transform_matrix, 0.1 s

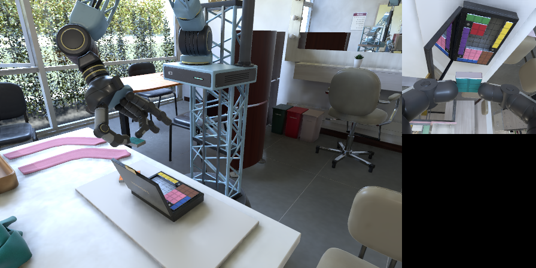R 615 385 180, -18 56 -81, -96 -28 1, 23, tips 0 -25 157, 30 111 168, 0 21 160, -30 110 168. Base. Camera 887 933 438, -63 -68 -38, -74 68 1
matrix: 0.218 -0.960 -0.176 0.615 -0.777 -0.280 0.564 0.385 -0.591 0.014 -0.807 0.180; gripper: 0.023; thumb: 0.000 -0.025 0.157; index: 0.030 0.111 0.168; middle: 0.000 0.021 0.160; ring: -0.030 0.110 0.168
base: 0.000 0.000 0.000

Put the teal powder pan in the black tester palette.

matrix: 0.115 -0.989 -0.098 0.576 -0.800 -0.150 0.581 0.392 -0.589 0.011 -0.808 0.133; gripper: 0.009; thumb: 0.000 -0.024 0.157; middle: 0.000 0.018 0.159
